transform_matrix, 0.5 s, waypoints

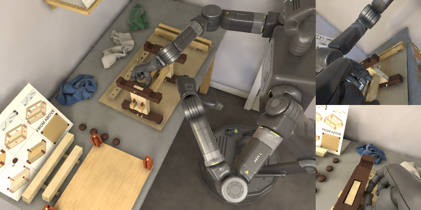R 608 117 205, 11 42 -90, 97 -25 0, 0, tips 17 36 106, 19 54 108, 7 44 68, -10 42 61, -22 40 55. L 387 137 261, 24 -37 -90, -18 89 -42, 41, tips 15 -19 125, 21 -74 126, 5 -75 126, -13 -75 121, -27 -77 110. Base. Camera 295 849 1223, 17 -53 -83, -97 -25 -3
right matrix: 0.227 0.967 0.113 0.608 0.873 -0.254 0.416 0.117 0.431 0.004 -0.903 0.205; gripper: 0.000; thumb: 0.017 0.036 0.106; index: 0.019 0.054 0.108; middle: 0.007 0.044 0.068; ring: -0.010 0.042 0.061; little: -0.022 0.040 0.055
left matrix: -0.954 -0.183 0.237 0.387 -0.263 0.889 -0.374 0.137 -0.143 -0.419 -0.896 0.261; gripper: 0.041; thumb: 0.015 -0.019 0.125; index: 0.021 -0.074 0.126; middle: 0.005 -0.075 0.126; ring: -0.013 -0.075 0.121; little: -0.027 -0.077 0.110
base: 0.000 0.000 0.000

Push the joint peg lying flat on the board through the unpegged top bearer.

right matrix: 0.227 0.967 0.113 0.608 0.869 -0.253 0.425 0.119 0.439 0.002 -0.898 0.205; thumb: 0.017 0.035 0.106; index: 0.019 0.053 0.108; little: -0.021 0.041 0.054
left matrix: -0.956 -0.174 0.237 0.387 -0.256 0.890 -0.377 0.137 -0.146 -0.421 -0.895 0.261; index: 0.021 -0.075 0.126; little: -0.028 -0.076 0.110
